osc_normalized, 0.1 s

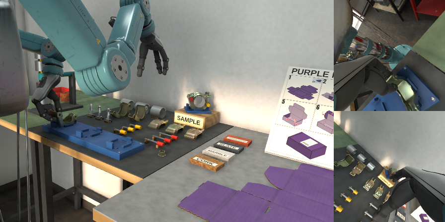R 522 -181 223, 0 0 -100, 100 0 0, 96, tips 15 -12 123, 21 106 124, 4 106 125. L 322 67 57, 32 -21 -92, 95 5 32, 9, tips 15 -28 125, 23 -51 126, 6 -53 126. Base. Camera -207 -750 335, 80 55 -25, 58 -82 6

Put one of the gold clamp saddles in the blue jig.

[0.000, 0.000, 0.000, 0.000, 0.000, 0.000, -1.00, 0.000, 0.000, 0.000, 0.000, 0.000, 0.000, 0.000, 0.000, 0.000, 0.000, 0.000, 0.000, 0.000, 0.000, 0.000, 0.81, -0.001, 0.008, 0.001, 0.000, 0.000, 0.000, -0.001, -0.006, 0.000, 0.000, 0.000, 0.000]
